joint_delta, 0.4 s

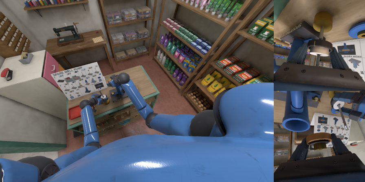R joints -26 18 105 8 -79 -10, 595 72 305, 56 43 -71, -61 79 0, 67. L joints 11 3 91 34 -64 -53, 578 194 121, 57 -41 -71, 58 81 0, 66. Torso joints 820. Base. Camera 98 -16 901, 51 -13 -85, -24 -97 0

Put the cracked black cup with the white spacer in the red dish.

R500499502500499500486 L501515648472362592487 B500500500
